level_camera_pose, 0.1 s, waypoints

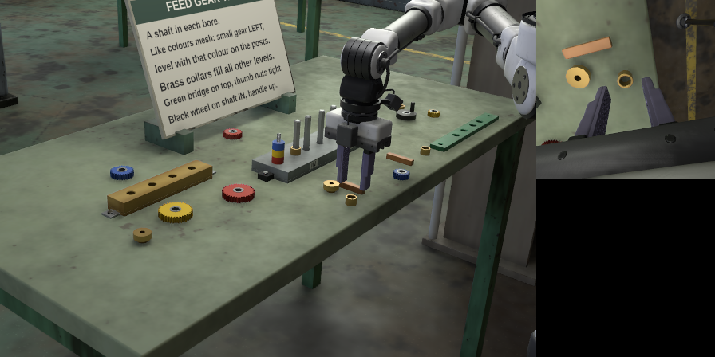R 175 540 1202, 1 100 0, 77 -1 -64, 39. Base. Camera 1411, 2 41 91, 100 -4 0
R544635551501600500577499436039 B500500500

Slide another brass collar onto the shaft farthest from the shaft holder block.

R544637551500600500578500437039 B499500500
